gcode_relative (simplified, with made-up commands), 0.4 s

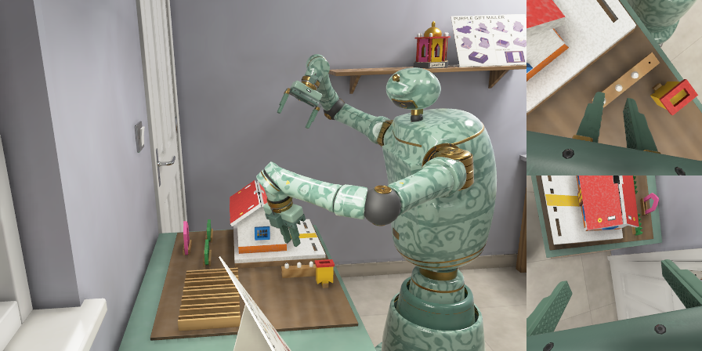R 467 -242 1201, 47 29 -83, 86 8 51, 110. L 541 214 925, -25 -21 -94, -63 78 -1, 25. Base. Camera 701 1462 1479, -6 -96 -28, -100 8 -3

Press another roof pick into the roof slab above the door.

T2 G91 G1 X-11.4 Y3.2 Z-44.6 A-1.1 B3.1 C4.4 S24.8
